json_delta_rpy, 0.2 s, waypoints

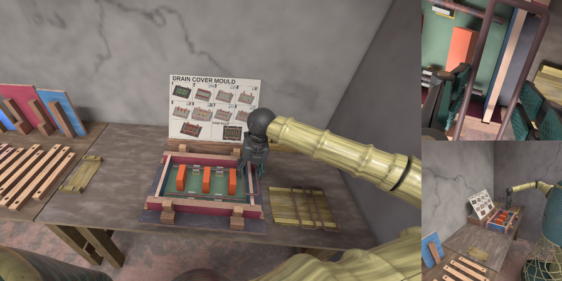R 490 -489 914, -1 0 -100, -31 -95 1, 59. Base. Camera 66 -222 1492, 72 -19 -67, -23 -97 3

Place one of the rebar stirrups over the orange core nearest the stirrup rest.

{"arm": {"position": {"x": 23.1, "y": 34.3, "z": -17.5}, "rotation": {"roll": 0.4, "pitch": -0.3, "yaw": 0.0}, "grip": 0.49}}
